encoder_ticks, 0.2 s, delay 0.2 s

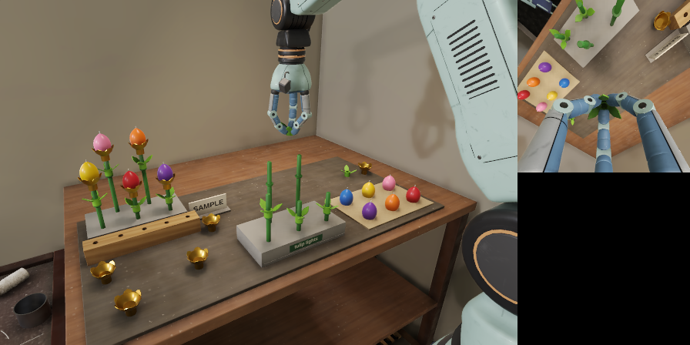R joints 28 15 86 5 70 -24, 440 -228 228, 1 -1 -100, 100 -10 1, 11, tips 0 -12 146, 11 6 145, -13 8 146. Torso joints 239. Base. Camera 31 407 452, 57 -71 -41, -79 -62 -2
2367,2221,3027,2100,2845,1780,11,0,-12,146,11,6,145,-13,8,146,239,0,0,2048

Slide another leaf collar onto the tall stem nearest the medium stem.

2272,2110,3111,2089,2868,2018,0,0,-1,140,-4,-1,137,2,-1,137,239,0,0,2048
